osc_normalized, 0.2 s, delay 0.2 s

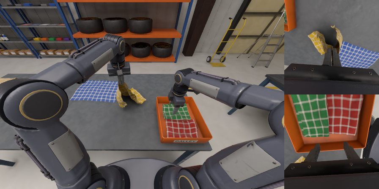R 409 -189 1002, 0 1 -100, -100 0 0, 66. L 509 121 1119, 16 4 -99, -18 98 1, 3. Base. Head 0 45. Camera 54 -1 1469, 71 0 -71, 0 -100 0

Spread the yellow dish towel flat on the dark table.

[0.000, -0.001, 0.002, 0.000, 0.000, 0.000, -0.20, -0.059, 0.033, 0.095, 0.021, -0.035, -0.207, 1.00, 0.000, 0.000, 0.000, 0.000, 0.000]
